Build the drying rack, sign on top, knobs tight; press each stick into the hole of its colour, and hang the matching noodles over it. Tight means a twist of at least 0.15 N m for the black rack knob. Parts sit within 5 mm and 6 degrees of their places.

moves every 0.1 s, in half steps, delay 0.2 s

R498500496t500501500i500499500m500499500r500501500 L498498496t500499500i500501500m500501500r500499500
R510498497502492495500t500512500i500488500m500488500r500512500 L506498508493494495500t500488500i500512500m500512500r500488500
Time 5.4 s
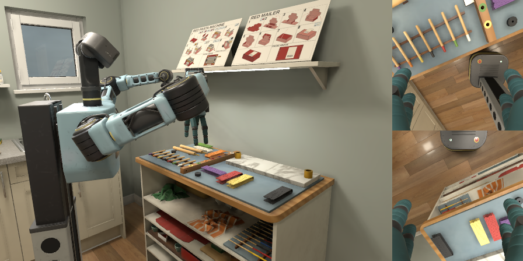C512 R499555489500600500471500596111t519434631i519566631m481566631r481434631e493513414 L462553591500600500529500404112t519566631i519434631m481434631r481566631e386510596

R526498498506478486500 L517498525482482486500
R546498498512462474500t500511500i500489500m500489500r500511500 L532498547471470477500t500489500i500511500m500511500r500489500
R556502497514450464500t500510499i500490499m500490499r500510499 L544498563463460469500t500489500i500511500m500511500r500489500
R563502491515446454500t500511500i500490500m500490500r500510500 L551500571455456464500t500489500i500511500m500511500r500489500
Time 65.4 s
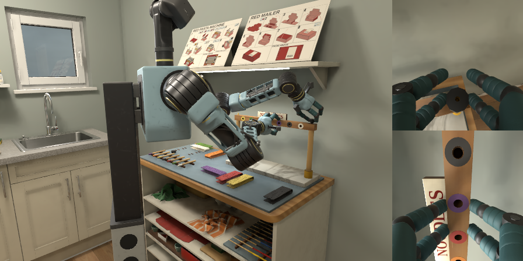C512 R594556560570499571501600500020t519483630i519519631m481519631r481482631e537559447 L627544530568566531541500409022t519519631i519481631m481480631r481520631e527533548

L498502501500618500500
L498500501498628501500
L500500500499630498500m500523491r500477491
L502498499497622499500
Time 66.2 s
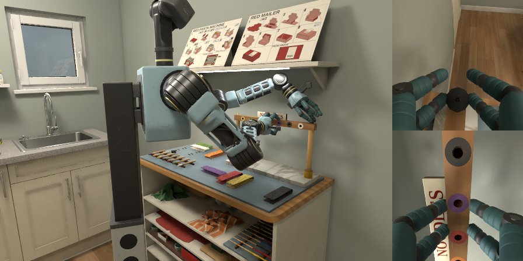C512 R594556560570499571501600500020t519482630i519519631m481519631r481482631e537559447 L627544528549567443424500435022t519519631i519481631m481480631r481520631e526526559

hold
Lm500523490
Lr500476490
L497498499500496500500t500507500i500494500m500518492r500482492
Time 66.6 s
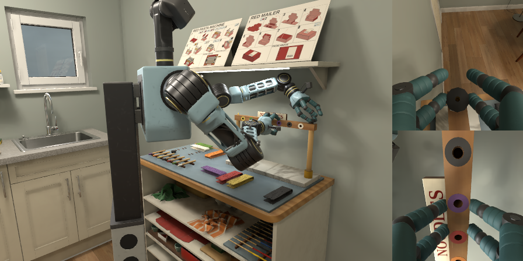C512 R594556560570499571501600500020t519483630i519519631m481519631r481482631e537559447 L627544528543566438418500443022t519519631i519481631m481480631r481520632e528522557

Ri500455468r500545465 L500500500502474499500t500511500i500490500m500513493r500487493
L498500501501448497500m500511494r500488493
L496500500500422496500t500505500m500509494r500490494
L495500498500396496500m500508495r500491495
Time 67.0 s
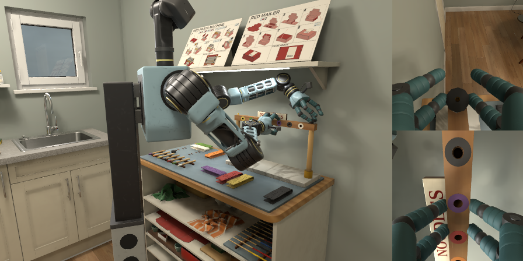C512 R594556560570499571501600500020t519483630i519519631m481519631r481482631e537559447 L627544528551566445427501432038t519528631i519473631m481480630r481521630e525528560

L496500497499374498500m500507497r500493497e483542497
L498498496498362496500m500505498r500495498
L501496497498362496500t500499500i500502500m500502501r500498501
L501496497500376496500t500495499i500507499m500504500r500496501
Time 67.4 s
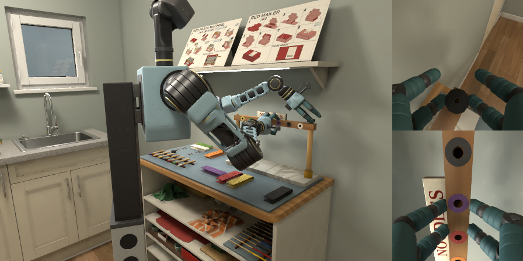C512 R594556560570499571501600500020t519483630i519519631m481519631r481482631e537559447 L627545530575566491487502401042t519529631i519471631m481479629r481520628e521537561

L499496498501404497500t500488497i500518496m500514497r500487497
L496496500502442499500t500478492i500532487m500530487r500472487
Lt500471486i500542475m500543473r500459474
Li500533478m500543471r500458472
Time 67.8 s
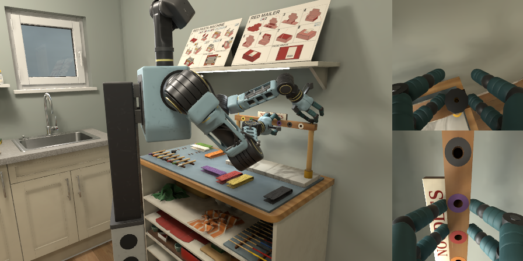C512 R594556560570499571501600501020t519483630i519519631m481519631r481482631e537559447 L628544530568565536546501411016t519517628i519486628m481479630r481519630e527533546

L496498502500506500500t500489495i500516490m500541474r500460474
L497498499500522500500t500496499i500506497m500534482r500467482
L497498499500546500500t500502501i500498501m500526488r500475488e484518554
L497498499501576502500t500508503i500490504m500517493r500484494
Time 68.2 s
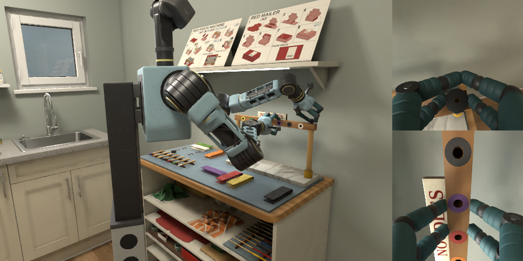C512 R594556560570499571501600500020t519483630i519519631m481519631r481482631e537559447 L627544530568564535545501411000t519509625i519498622m481480630r481519630e527534547

L498500501501604502500t500514505i500482507m500507498r500494498
L496500502499622503500t500514504i500480507m500503499r500498499
L498500501498630501500t500499500i500501500m500520493r500481493
L498498501497628499500t500481491i500524486m500536481r500465481
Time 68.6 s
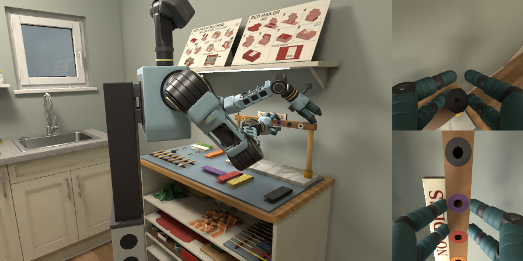C512 R594556560570499571501600500020t519483630i519519631m481519631r481482631e536558447 L627544529575566495492502400020t519521629i519485628m481479630r481520630e521537560

L500498500496616497500t500473487i500536477m500543472r500458472
L499496498496594497500t500481490i500528482r500458472
L498496496496556497500t500490494i500516489m500540474r500460474
L498496496497498499500t500500501i500502499m500527487r500474487
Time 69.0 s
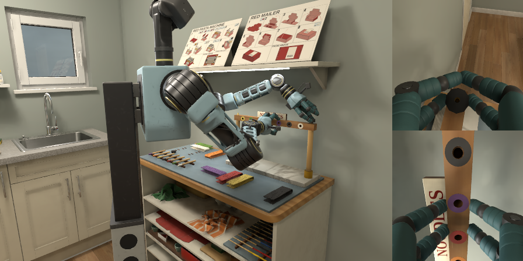C512 R594556560570499571501600500020t519483630i519519631m481519631r481482631e536558447 L627545528554566448430502429000t519509624i519499621m481480630r481519630e524530562

L497498499500444500500t500515506i500481508m500504499r500497499
L496500502501400502500t500522507i500470510m500491501r500509501
L496500500500374500500m500490501r500510501
Rt500531483r500545464 L498498496499362498500t500511502m500489501r500511501
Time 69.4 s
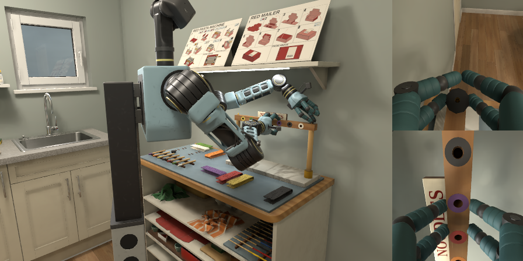C512 R594556560570499571501600500020t519483630i519519631m481519631r481482631e537558447 L627545529563566459445501417017t519520629i519487627m481479630r481521630e521534564

L502496495500360496500t500501500i500495501m500497501r500503501e530494425
L501494497500372496500t500498500m500501500r500499500
L500494500502396495500t500494500i500506500m500507500r500493500
L496494502503434496500t500499500i500501500m500502500r500498500
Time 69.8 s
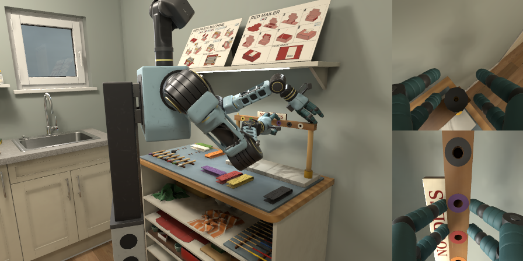C512 R594556560570499571501600500020t519482630i519519631m481519631r481482631e537559447 L628545530573566517522501402042t519529631i519471631m481471631r481529631e524535555

Lt500490497i500516496m500516496r500484496
Lt500495500i500504500m500505500r500495500
L496502502501504502500i500504500m500501500
L498500501501520502500t500498502i500501502m500498501r500502501
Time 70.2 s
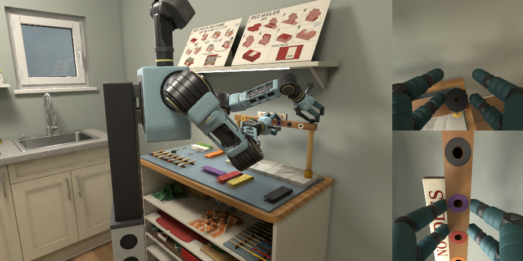C512 R594556560570499571501600500020t519483630i519519631m481519631r481482631e537559447 L627544530567564538549501413025t519522630i519481629m481478631r481522630e527532546

L500502500500540500500t500496500i500502501m500499500
L500502500500570500500t500488496i500518494m500521493r500480493e474528573
L498502501498598501500t500476488i500534481m500539480r500462481
L498502501499618503500t500475486i500537476m500543475r500458475
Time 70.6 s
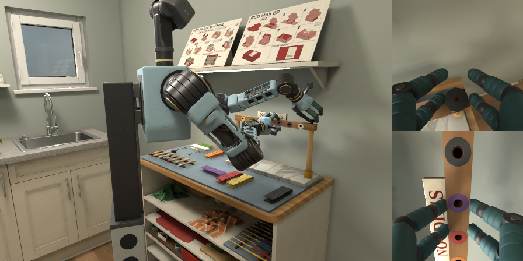C512 R594556560570499571501600501020t519483630i519519631m481519631r481482631e537559447 L628544530573565524529502404018t519517630i519483630m481478631r481521631e525535553

L498500501498628501500t500487493i500520487m500536481r500465481
L498498501497628499500t500511505i500485507m500503501r500499501
L500498500496620497500t500512505i500484507m500504501r500498501
L501498497496600497500
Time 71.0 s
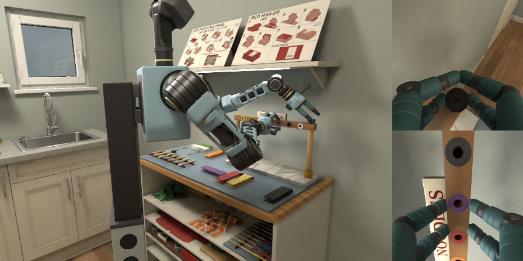C512 R594556560570499571501600500020t519483630i519519631m481519631r481482631e537559447 L627544529568566470458502409000t519508627i519496625m481479631r481519631e521535565

L500498496496568497500t500513502i500483503m500498500r500504500
L498498496499510498500t500513501i500485501m500492499r500508499
L497498499500454500500m500491499r500509499
L496500502502406499500t500505500r500506499
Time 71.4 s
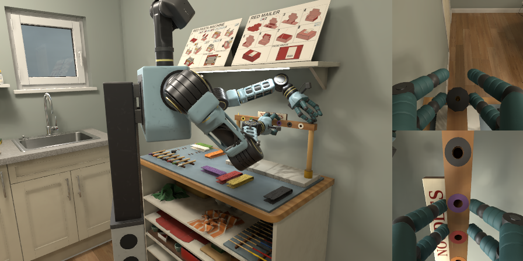C512 R594556560570499571501600500020t519482630i519519631m481519631r481482631e537559447 L627544528550565442424501435031t519524631i519477631m481477632r481524632e525527561

L496500500500378500500m500497500
L498498496499364498500i500499500m500499500r500500499
L500496496500358496500i500501500r500499500e528496430
L503494496500370496500i500501500
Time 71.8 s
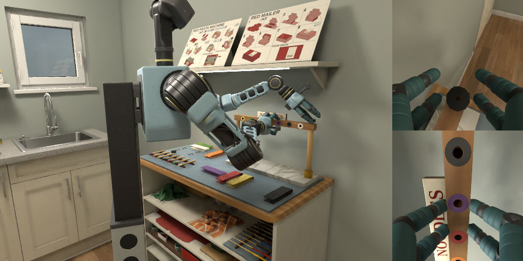C512 R594556560570499571501600500020t519483630i519519631m481519631r481482631e537559447 L627545530573567484478501402043t519529631i519470631m481471631r481530631e521536564

L501494497502388495500
L498494501503426496500
hold
L495498503
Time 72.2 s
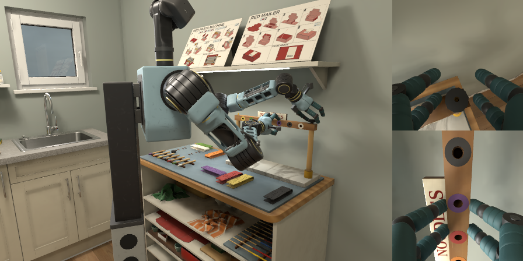C512 R594556560570499571501600501020t519483630i519519631m481519631r481482631e536558447 L628544530568565534544501410042t519529631i519471631m481471631r481529631e527531548

hold
hold
hold
Rt500531484r500545463 L501502502497500499500t500492500i500509500m500509500r500492500
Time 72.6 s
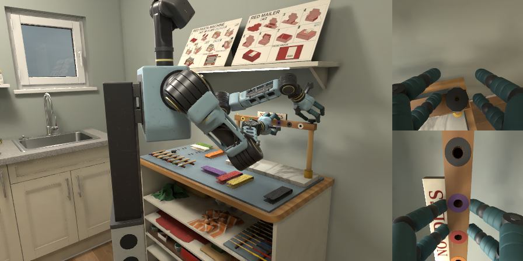C512 R594556560570499571501600500020t519483630i519519631m481519631r481482631e536558447 L627544530566564538549501413042t519529631i519471631m481471631r481529631e528531547

L499502503t500496499i500506499m500506499r500494499
Lt500485496i500523493m500523493r500478493
L499502503498504501500t500495500i500505500m500505500r500495500
L498500501500518500500i500503501m500498501r500502501
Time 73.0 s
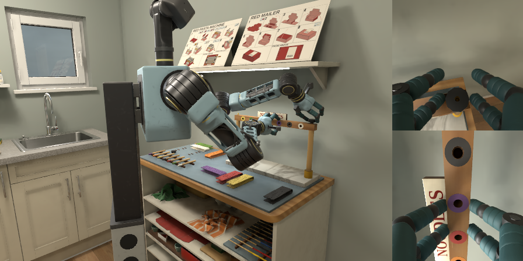C512 R594556560570499571501600500020t519482631i519519631m481519631r481482631e536558447 L627544531567564538549500413028t519523630i519479630m481478630r481522630e527531547

L500500500500536500500t500500502
L500502500500568500500t500491497i500515495m500518494r500482494e473526576
L500502500498596501500t500479490i500531483m500535483r500465483
L498502501498618501500t500478488i500535478m500539478r500461478
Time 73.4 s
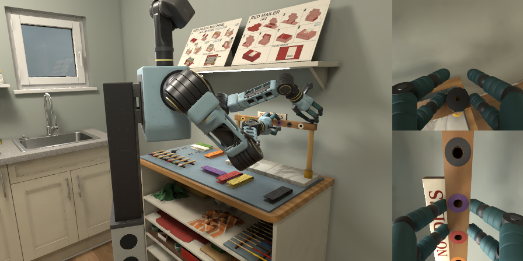C512 R594556560570499571501600501020t519482631i519519631m481519631r481482631e536559447 L628545530572565524531500405017t519517630i519484630m481478631r481522631e525534553

L496500502498628501500t500489495i500518489m500532484r500468484
L498500501499628498500t500510505i500484507m500502501r500497501
L500498500496622497500i500483507m500503501r500496501
L502498499496602497500t500509504i500484506r500495501
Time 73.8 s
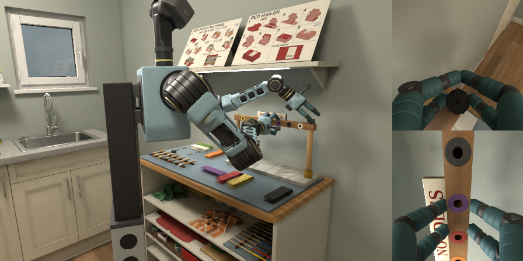C512 R594556560570499571501600500020t519482631i519519631m481519631r481482631e536559447 L627545529569566470460500408000t519510627i519497625m481480631r481521631e521534566

L498498496496574497500t500511501i500484502m500499500r500499500
L498498496499516498500t500513500i500485500m500492499r500506499
L496498497500462500500i500488500m500491499r500507498
L496500502501414502500t500506500i500493500m500492499r500507498
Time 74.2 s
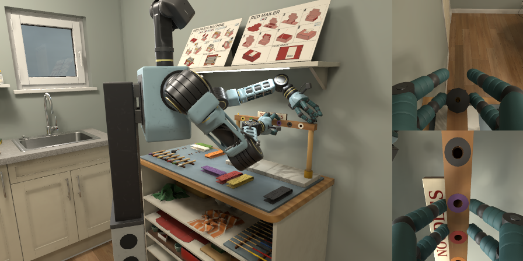C512 R594556560570499571501600501020t519482631i519519631m481519631r481482631e537559447 L627545528549565442423500436030t519524631i519478631m481477632r481523632e525526561

L494500501500384500500t500501500m500497500r500504499
L496500497501366497500r500501500
L500496496500358496500t500498500i500502500m500502500r500498500
L503494496499366494500t500496499i500506499m500506499r500494499e541480411
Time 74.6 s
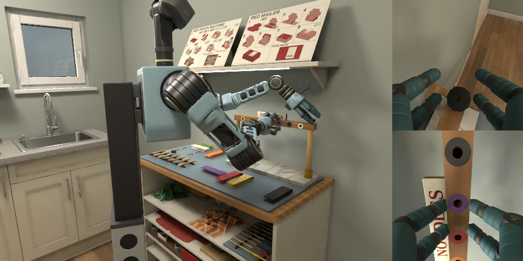C512 R594556560570499571501600500020t519482631i519519631m481519631r481482631e537559447 L627546530572567481474500403042t519529631i519471631m481471631r481530631e520535566

L501492497500384496500t500499500i500501500m500501500r500499500
L497494499503420496500t500490500i500510500m500510500r500490500
L496496500502456499500t500491498i500513497m500514496r500487497
L495498503502484499500t500499500i500501500m500501500r500500501
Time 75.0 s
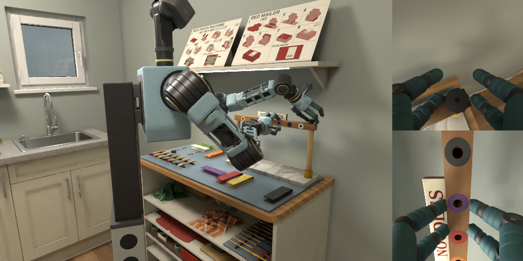C512 R594556560570499571501600501020t519482631i519519631m481519631r481482631e536559447 L628545530569565532542499409035t519526631i519474631m481474631r481526631e527531551

Lt500497500i500503500m500499500r500501500
L498498501500512500500t500490497i500515495m500519494r500482494
L500500500501528502500t500476489i500534482m500537481r500463481
L500500500501558502500t500471483i500541471m500546469r500455470
